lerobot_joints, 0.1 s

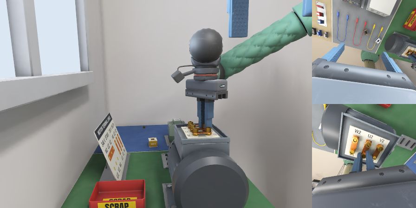R joints 54 32 -67 113 62 -103 43, 664 -41 229, 0 0 -100, 48 -88 0, 12. L joints 81 60 -76 110 88 -97 49, 734 350 432, 0 0 -100, 0 -100 0, 110. Torso joints 871. Base. Camera 861 558 389, -10 -98 -16, -99 11 -3
{"right_j1.pos": 54.0, "right_j2.pos": 31.7, "right_j3.pos": -67.2, "right_j4.pos": 112.5, "right_j5.pos": 62.0, "right_j6.pos": -102.5, "right_j7.pos": 42.8, "right_grip.pos": 11, "left_j1.pos": 80.9, "left_j2.pos": 60.4, "left_j3.pos": -75.5, "left_j4.pos": 109.9, "left_j5.pos": 87.6, "left_j6.pos": -97.4, "left_j7.pos": 48.7, "left_grip.pos": 100, "t1.pos": 871.5, "forward.pos": 0.0, "left.pos": 0.0, "turn_left.pos": 0.0}

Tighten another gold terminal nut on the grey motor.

{"right_j1.pos": 50.3, "right_j2.pos": 30.2, "right_j3.pos": -62.5, "right_j4.pos": 112.6, "right_j5.pos": 59.3, "right_j6.pos": -105.7, "right_j7.pos": 69.4, "right_grip.pos": 0, "left_j1.pos": 80.8, "left_j2.pos": 60.4, "left_j3.pos": -75.5, "left_j4.pos": 109.9, "left_j5.pos": 87.6, "left_j6.pos": -97.4, "left_j7.pos": 48.7, "left_grip.pos": 100, "t1.pos": 871.7, "forward.pos": 0.0, "left.pos": 0.0, "turn_left.pos": 0.0}
